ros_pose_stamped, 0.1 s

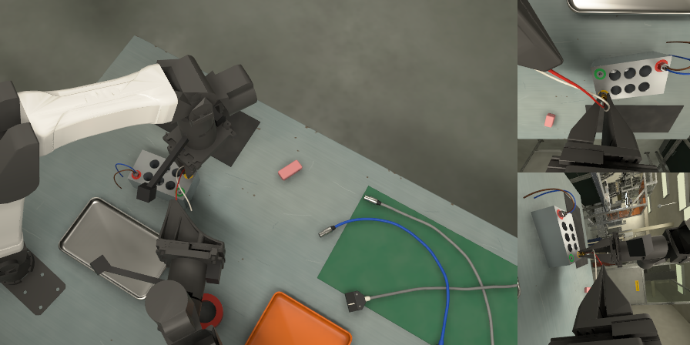R 303 119 124, 83 54 -11, 9 6 99, 0. L 374 163 64, 1 0 -100, 4 100 0, 9. Camera 198 -151 962, 27 23 -94, 64 -77 0
right_pose: {position: {x: 0.3034, y: 0.1189, z: 0.1244}, orientation: {x: 0.355, y: 0.655, z: 0.586, w: 0.320}}
right_gripper: {position: 0.0000}
left_pose: {position: {x: 0.3743, y: 0.1627, z: 0.0638}, orientation: {x: 0.019, y: 1.000, z: 0.002, w: 0.002}}
left_gripper: {position: 0.0091}

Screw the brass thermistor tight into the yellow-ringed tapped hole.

right_pose: {position: {x: 0.3035, y: 0.1189, z: 0.1245}, orientation: {x: 0.356, y: 0.655, z: 0.585, w: 0.320}}
left_pose: {position: {x: 0.3743, y: 0.1631, z: 0.0638}, orientation: {x: 0.170, y: 0.986, z: 0.000, w: 0.003}}
left_gripper: {position: 0.0241}
